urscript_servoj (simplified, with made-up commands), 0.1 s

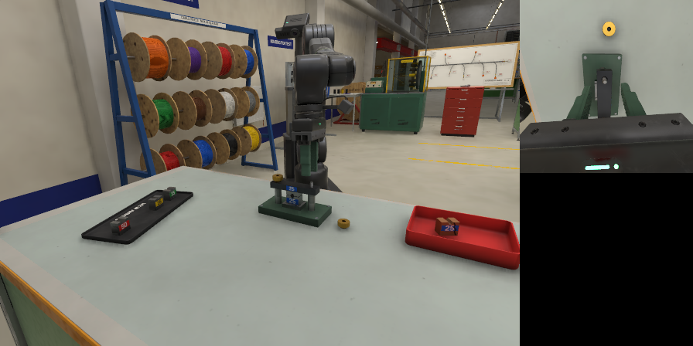R joints 7 28 70 0 76 115, 581 -135 1048, 10 -2 -99, 84 -53 10, 44. Torso joints 391. Base. Camera 1241 -298 1257, -95 6 -30, 8 100 -5
servoj([0.1305, 0.4966, 1.2218, -0.0026, 1.3182, 1.9985])
rq_move(153)
set_torso([0.391])
set_base([0.000, 0.000, 0.0000])

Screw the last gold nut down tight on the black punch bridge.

servoj([0.0584, 0.5026, 1.2331, -0.0192, 1.2220, 1.6346])
